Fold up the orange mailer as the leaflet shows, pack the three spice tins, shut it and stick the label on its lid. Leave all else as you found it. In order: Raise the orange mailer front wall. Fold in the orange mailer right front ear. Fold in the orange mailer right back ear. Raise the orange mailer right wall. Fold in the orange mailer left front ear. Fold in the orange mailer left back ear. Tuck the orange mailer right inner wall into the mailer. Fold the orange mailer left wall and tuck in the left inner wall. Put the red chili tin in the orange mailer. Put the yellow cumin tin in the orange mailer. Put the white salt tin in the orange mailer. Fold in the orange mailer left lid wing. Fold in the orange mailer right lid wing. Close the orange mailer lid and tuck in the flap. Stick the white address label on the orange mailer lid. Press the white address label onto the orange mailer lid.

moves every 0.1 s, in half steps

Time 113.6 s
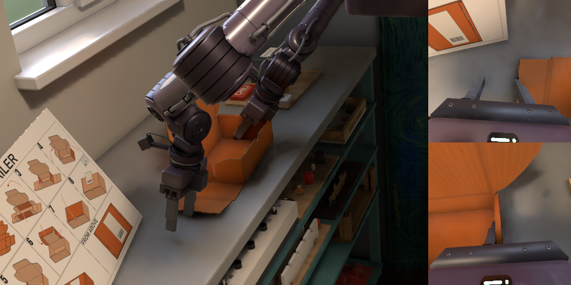C526 R488691648444579523537500593009e579599683 L455691556475597499542511590065e487587492

L509492517521498510500
L509492517523498506500
L509490515524500504500
L509490515525500506500
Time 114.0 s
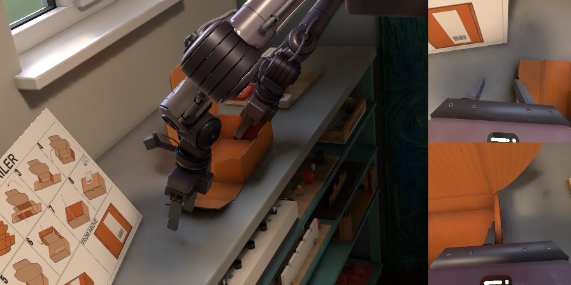C526 R488691648444580523537500593009e579599683 L456690557468594512538501592065e491584484

L510488523527504508500
L510480531527510510500
L513462537521510514500
L515446539513506519500e503480486
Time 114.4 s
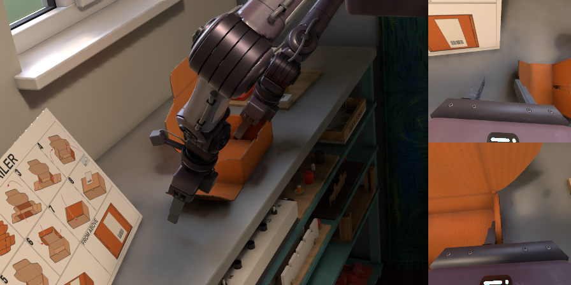C526 R488691648444580523537500593009e579599683 L457685561460587529542489590065e494580478

L519440545508502519500
L522442552505500518500
L524450558501498514500
L527458562497496510500
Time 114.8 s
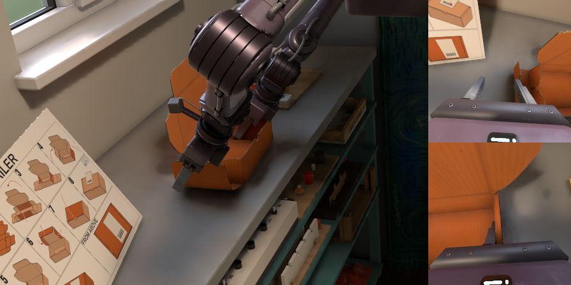C526 R488691648444580523537500593009e578599683 L461673571449580531542492590066e493580479

L527466566495496508500
L527474568492494505500
L525484568492494503500
L523496568494494502500
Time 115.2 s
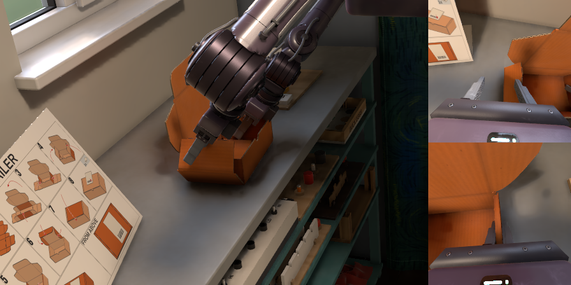C526 R488691648444580523537500593009e578599683 L467667585444579525538498592066e491590489

L516510557496496502500
L511520543
L507526534
L506530528
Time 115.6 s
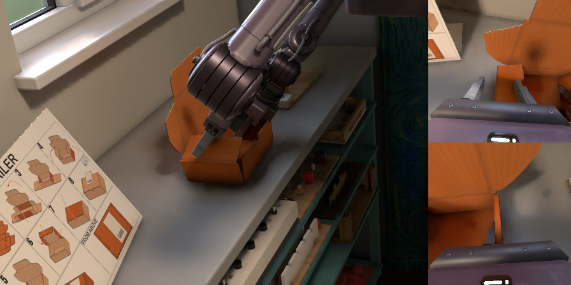C526 R488691648444580523537500593009e578599683 L470671596443579522537500593066e489597499

L502526522
L495520516
L493520511
L494524504e493500515
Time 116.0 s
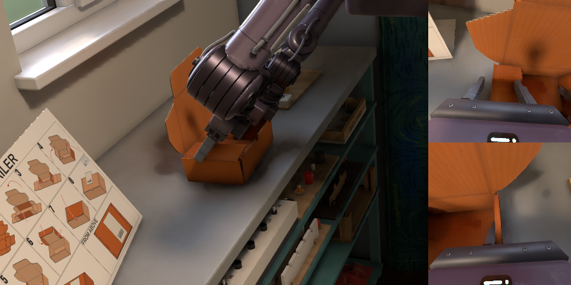C526 R488691648444580523537500593009e578599683 L470676600443579522537500593066e489600504

L494528500
L494530498
L496532496
L498536496
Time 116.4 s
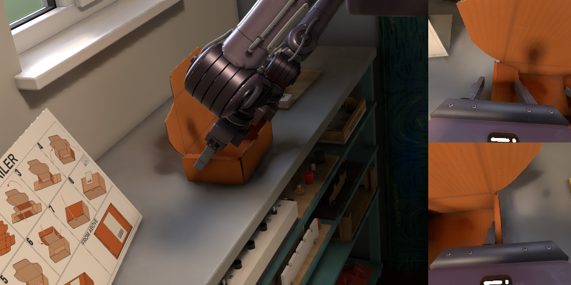C526 R488691648444580523537500593009e578599683 L469682600443579523537499593067e488600507

L498536496
L498532496
L500524496
L502518498
